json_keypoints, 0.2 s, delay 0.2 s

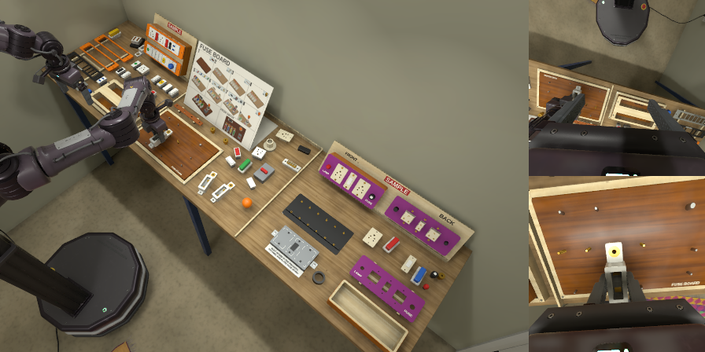R 573 -204 66, 0 0 -100, -21 -98 0, 31. L 443 -20 330, 0 0 -100, 0 100 0, 110. Base. Camera -35 -1055 1270, 46 26 -85, 50 -87 0
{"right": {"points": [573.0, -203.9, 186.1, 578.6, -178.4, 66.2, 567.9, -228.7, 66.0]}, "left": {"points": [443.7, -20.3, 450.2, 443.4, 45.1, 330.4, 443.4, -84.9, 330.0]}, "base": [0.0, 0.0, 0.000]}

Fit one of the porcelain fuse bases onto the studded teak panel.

{"right": {"points": [574.7, -204.1, 185.1, 577.0, -193.9, 65.1, 572.8, -213.9, 65.1]}, "left": {"points": [443.8, -19.6, 450.1, 443.5, 45.7, 330.3, 443.5, -84.3, 330.0]}}
